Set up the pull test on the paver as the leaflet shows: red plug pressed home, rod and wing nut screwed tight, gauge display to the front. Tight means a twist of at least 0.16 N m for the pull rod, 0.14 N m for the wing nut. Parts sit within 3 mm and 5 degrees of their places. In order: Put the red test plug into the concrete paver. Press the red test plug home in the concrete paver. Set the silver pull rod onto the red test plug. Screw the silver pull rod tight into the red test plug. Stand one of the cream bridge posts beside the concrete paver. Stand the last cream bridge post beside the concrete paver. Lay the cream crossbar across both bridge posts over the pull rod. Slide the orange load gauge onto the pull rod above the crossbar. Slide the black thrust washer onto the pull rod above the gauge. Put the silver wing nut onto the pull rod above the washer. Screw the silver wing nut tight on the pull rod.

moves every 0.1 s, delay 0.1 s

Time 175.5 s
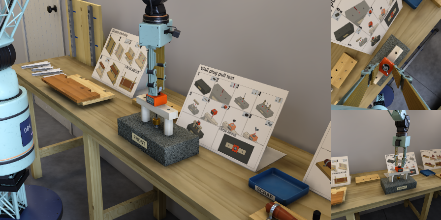C523 R493628615500600500469500405053e399483654

R500500500500459500500
R500500500500460500500
R500500500500460500500
R500500500500459500500
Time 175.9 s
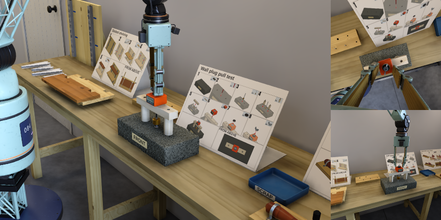C523 R494628616500600500530500405053e399483654

R500500500500459500500
R500500500500460500500
R500500500500460500500
R500500500500460500500
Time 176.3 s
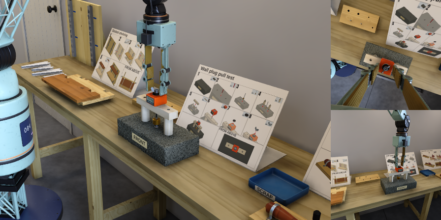C523 R493628615500600500580500440053e399483653

R500500500499459500500
R500500500500459500500
R500500500500460500500
R500500499500460500500
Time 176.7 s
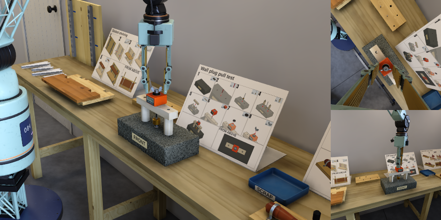C523 R493628616500600500600500498053e399483654

R500499501500459500500
R500500500500460500500
R500500500500460500500
R500500500500460500500
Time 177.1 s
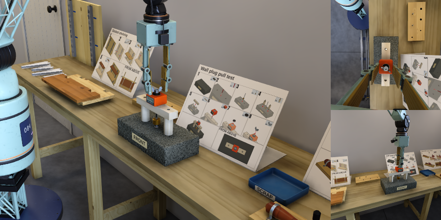C523 R493628615500600500583500556053e399483654

R500500500500469500500
R500500500500485500500
hold
hold
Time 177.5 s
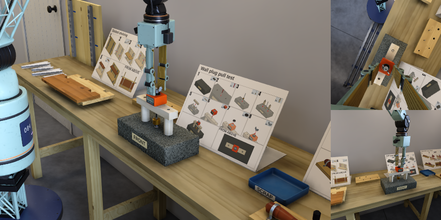C523 R493628616500600500557500582053e399483654

R500500500500500500460
R500500500500500500460
R500500500500500500460
R500500500500500500460
hold
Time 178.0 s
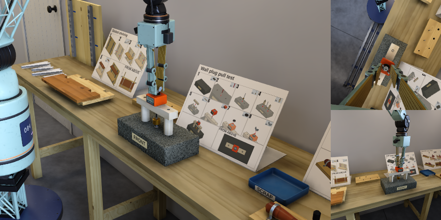C523 R493628615500600500557500582028e399483654

hold
hold
hold
R500500500500510500500
R500500500500526500500
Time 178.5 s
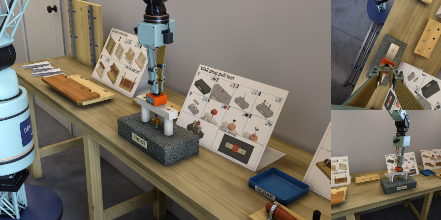C523 R493628615500600500557500582016e399483654

R500500500500538500500
R500500500500541500500
R500500500500541500500
R500500500500541500500
